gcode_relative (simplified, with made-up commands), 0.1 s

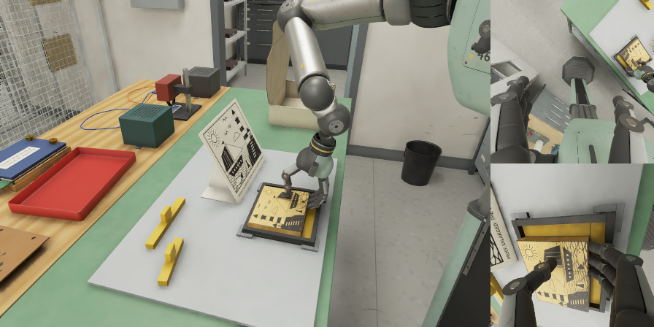R 304 -317 53, 21 -16 -97, -75 61 -26, 49, tips 0 -33 144, 23 33 147, 0 33 147, -23 33 147. L 312 126 523, 0 0 -100, 0 -100 0, 126, tips 0 76 145, 23 -74 147, 0 -74 147, -23 -74 147. Base. Camera 728 335 611, -32 -79 -52, -92 38 -1

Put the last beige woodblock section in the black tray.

T1 G91 G1 X-2.3 Y2.1 Z1.3 A0.0 B0.0 C0.0 S45.5
T1 M100 (index) 0.0 -1.3 0.1
T1 M100 (middle) 0.0 -1.0 1.0
